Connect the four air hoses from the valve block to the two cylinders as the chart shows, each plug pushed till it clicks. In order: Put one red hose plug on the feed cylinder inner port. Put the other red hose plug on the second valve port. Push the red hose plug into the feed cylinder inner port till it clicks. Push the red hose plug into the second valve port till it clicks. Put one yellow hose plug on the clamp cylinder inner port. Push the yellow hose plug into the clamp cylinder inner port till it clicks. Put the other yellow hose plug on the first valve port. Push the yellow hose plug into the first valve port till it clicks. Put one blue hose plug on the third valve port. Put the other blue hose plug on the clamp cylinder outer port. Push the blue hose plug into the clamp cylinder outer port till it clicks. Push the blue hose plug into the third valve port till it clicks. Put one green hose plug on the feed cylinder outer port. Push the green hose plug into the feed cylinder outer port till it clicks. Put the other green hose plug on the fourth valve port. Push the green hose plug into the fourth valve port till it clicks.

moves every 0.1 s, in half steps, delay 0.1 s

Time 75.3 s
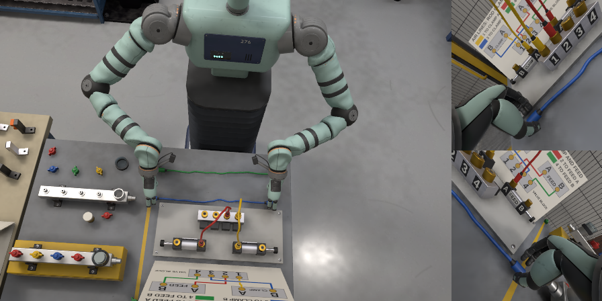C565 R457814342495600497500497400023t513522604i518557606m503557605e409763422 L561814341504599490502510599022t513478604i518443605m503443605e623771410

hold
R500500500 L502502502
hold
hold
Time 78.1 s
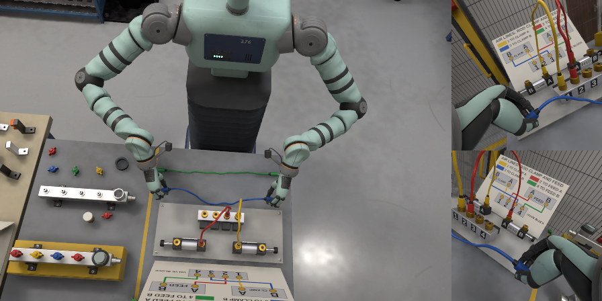C565 R471798344541591496498497400010t512526604i519548606m504550605e405759426 L558797338458590485491512599010t513472604i518449605m504449605e631768416

R544488507499500464500 L503488486495496536500e511502519
R542488503499500464500 L503488482497496536500
R540488497499500464500 L502488478497496536500
R541488493499500464500 L500488474495496536500
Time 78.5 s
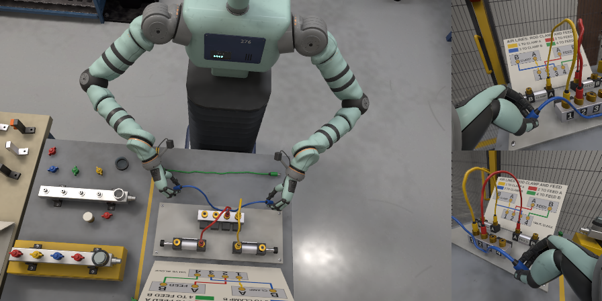C565 R481795345564577496497497400010t513526604i519548606m504549605e407764428 L558794334436575481485511598010t513472604i518449605m504449605e633769419

R541488489498500466500 L500490468495496536500
R541490485498500466500 L501490464497496536500
R541490481499500464500 L499488458497494536500
R542488477499500464500 L499490452495494536500
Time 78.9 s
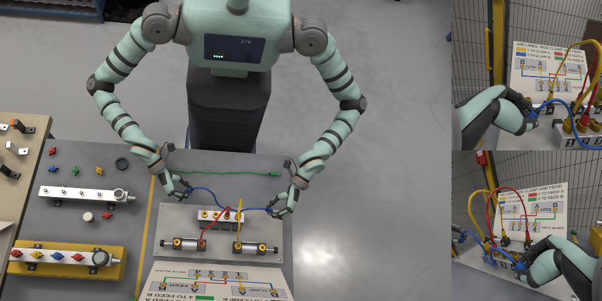C565 R491792341582557496496498400010t513526604i519548606m504549605e412769426 L557792325419554477479509597010t513472604i518449605m504449605e630770418

R542490473498502466500 L498490448495496536500
R542490471498502466500 L496490446497496536500
R542488469499500464500 L498490444497494536500
R541490465498500466500 L498490442497494536500
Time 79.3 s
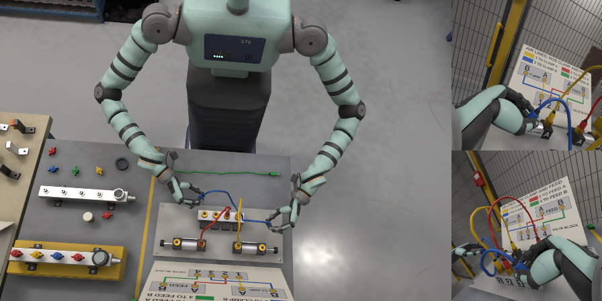C565 R501790334595532496496498400010t513526604i519548606m504549605e419771420 L556789312408529473474504596010t513472604i518449605m504449605e628765408

R537490465500502468500 L494494443498494534500
R534490468500502470500 L492502447496496530500
R530492476498502476500 L485514461497498520500
R523494484499502482500 L480524476499498510500
